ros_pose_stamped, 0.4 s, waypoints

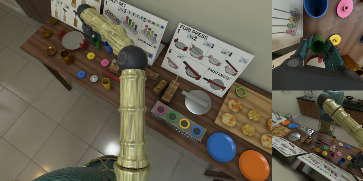R 955 16 88, 0 0 -100, -77 63 0, 40. Base. Camera 207 -256 1043, 38 1 -93, -1 -100 -1
pose: {position: {x: 0.9552, y: 0.0157, z: 0.0883}, orientation: {x: -0.427, y: 0.904, z: 0.002, w: 0.000}}
gripper: {position: 0.0396}
base: {forward: 0.0000, left: 0.0000, turn_left: 0.000}

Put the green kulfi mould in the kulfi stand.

pose: {position: {x: 0.9468, y: 0.0123, z: 0.1531}, orientation: {x: -0.427, y: 0.904, z: 0.002, w: 0.001}}
gripper: {position: 0.0349}
base: {forward: 0.0001, left: 0.0000, turn_left: 0.000}
